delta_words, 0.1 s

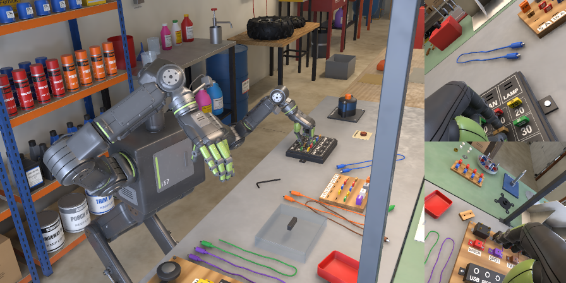R -28 491 885, 0 100 0, 72 0 -70, 96, tips 15 -12 123, 21 106 124, 4 106 125, -13 107 122, -28 104 102. L 333 772 1539, 4 100 -2, -90 5 43, 0, tips 15 -38 124, 16 -58 125, 7 -45 63, -10 -43 56, -22 -42 51. Base. Camera 1676, -2 44 90, 100 5 0

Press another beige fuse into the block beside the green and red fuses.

R tipaway 0 L up 3 tipaway 0 open 2t500503500i500498500m500500500r500500500l500500500 B500500500
